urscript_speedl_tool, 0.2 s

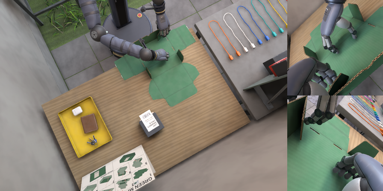R 99 1158 443, 1 100 0, 91 -1 41, 67, tips 18 4 124, 21 86 125, 5 86 125, -12 88 121, -28 89 109. L 103 1113 609, 0 100 0, -37 0 93, 28, tips 16 -31 122, 21 -71 125, 4 -78 125, -12 -76 122, -28 -78 109. Base. Camera 1174, 0 99 15, 100 0 0

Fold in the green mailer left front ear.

speedl(in_tool([0.000, 0.000, 0.000, 0.00, 0.00, 0.00]), a=5) # right
rq_move(85) # right
set_thumb([0.000, 0.000, 0.000]) # right
set_index([0.000, 0.000, 0.000]) # right
set_middle([0.000, 0.000, 0.000]) # right
set_ring([0.000, 0.000, 0.000]) # right
set_little([0.000, 0.000, 0.000]) # right
speedl(in_tool([0.005, -0.006, 0.001, 0.00, 0.00, 0.00]), a=5) # left
rq_move(217) # left
set_thumb([-0.003, -0.014, -0.004]) # left
set_index([0.000, 0.021, -0.003]) # left
set_middle([0.000, 0.029, -0.005]) # left
set_ring([0.000, 0.019, 0.000]) # left
set_little([0.000, 0.021, 0.001]) # left
set_base([0.000, 0.000, 0.00])
